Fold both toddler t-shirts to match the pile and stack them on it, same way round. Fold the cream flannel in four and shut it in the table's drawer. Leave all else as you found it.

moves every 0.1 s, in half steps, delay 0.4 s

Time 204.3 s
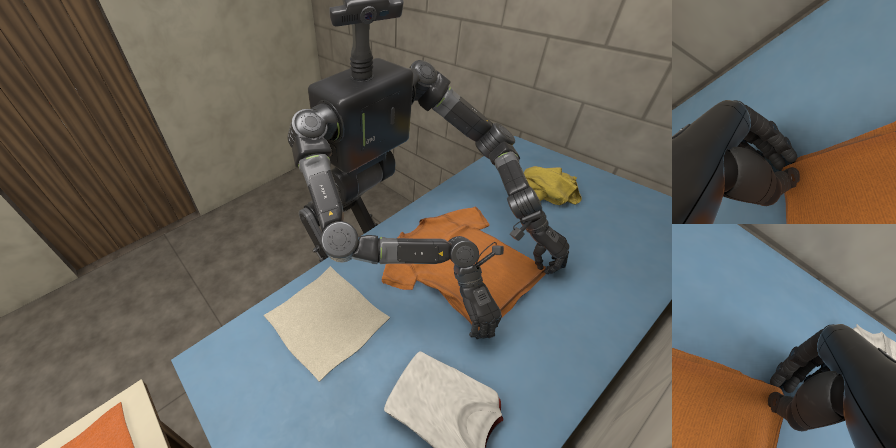C543 R578724381501600496539496408020t515530624i521564626m504566626r486567623l472567610e488671414 L636724426502600498420503560019t515469624i521435626m504434627r487435623l471435610e618673522

L502498500t500499500
R500496498 L500498500
hold
hold
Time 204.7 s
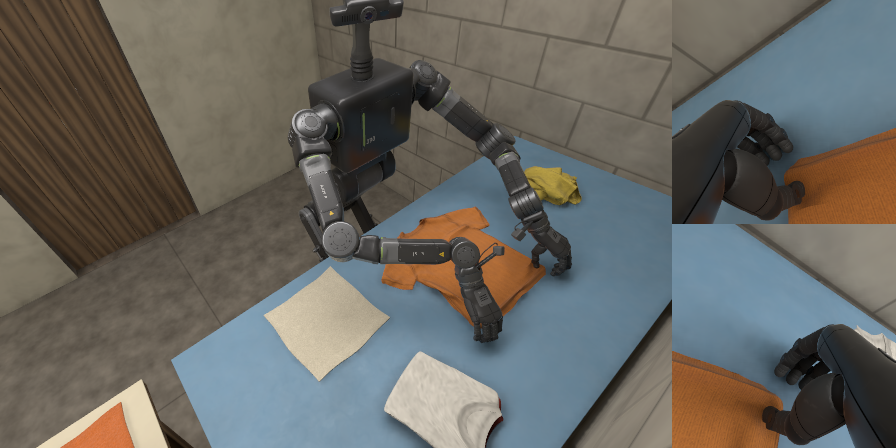C543 R578724380501600496539496408032t515523624i521570626m504569625r487570621l473571610e488671414 L636724426502600498420503560031t515477624i521430625m504430625r487430622l472429609e618673521

hold
R500486502500496500500 L500494500500504500500
R500476500500492500500 L500492500500508500500
R500466498500490500500 L500490500500510500500
R500464500502490500500 L498490502500512500500
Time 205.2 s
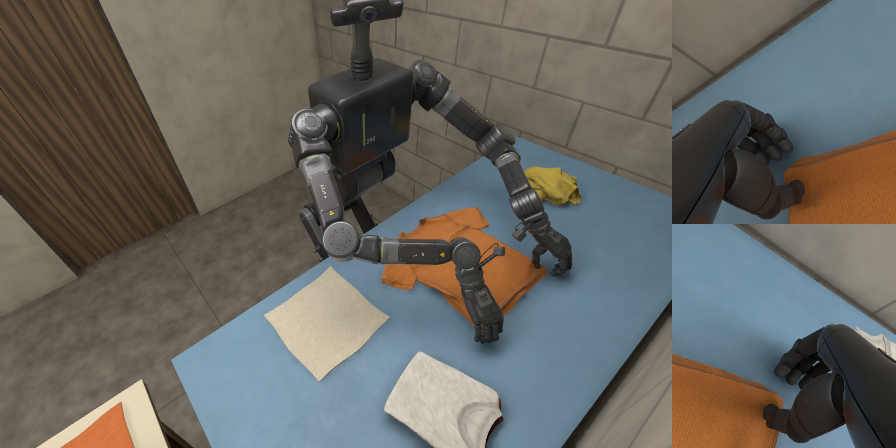C543 R578724380501600496539496408031t516524624i521570626m504569625r487570621l472572609e489671414 L637724426503600498420503560030t515476624i521430625m504431625r487430622l472429609e618673521

R500464502502488500500 L500488502498512500500
R500470504500486500500 L502488502498514500500
R500474508500484500500 L500488500500516500500
R500474514500484500500 L498488500500516500500
